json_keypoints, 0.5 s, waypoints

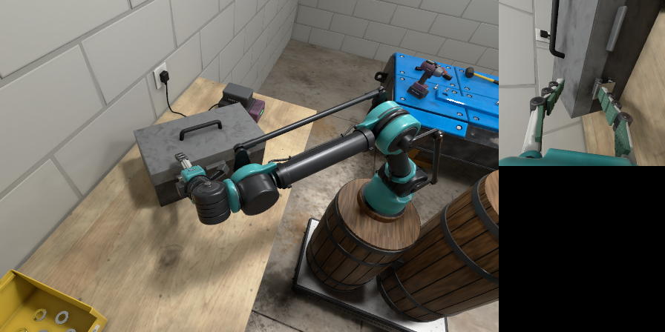R 920 373 183, 65 -57 -51, -39 33 -86, 69. Camera 607 806 824, 16 -63 -76, -94 -34 8
{"arm": {"points": [842.3, 440.7, 244.1, 937.4, 358.0, 221.5, 902.9, 387.7, 144.5]}}

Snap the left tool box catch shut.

{"arm": {"points": [849.9, 433.3, 242.7, 945.4, 350.6, 221.6, 911.7, 379.9, 144.1]}}
